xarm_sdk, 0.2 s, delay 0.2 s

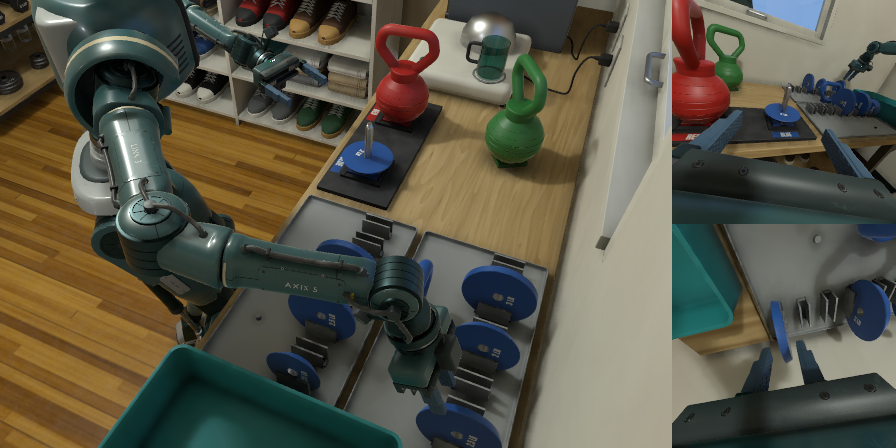R 419 -725 993, 31 -24 -92, 62 79 0, 34. L 391 82 972, 55 -83 -11, -83 -56 -1, 110. Base. Camera 190 -1044 1712, 17 67 -72, 97 -24 0
right.set_servo_cartesian([419.2, -725.3, 992.9, 179.9, 23.3, 141.8])
right.set_gripper_position(262)
left.set_servo_cartesian([390.9, 81.6, 972.2, -175.4, -83.8, -60.8])
left.set_gripper_position(850)
base.move(0.0, 0.0, 0.0)

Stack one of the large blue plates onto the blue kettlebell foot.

right.set_servo_cartesian([429.8, -738.8, 957.4, 180.1, 23.4, 141.9])
left.set_servo_cartesian([391.2, 81.3, 972.1, -175.6, -83.8, -60.7])
base.move(0.0, -0.1, 0.0)
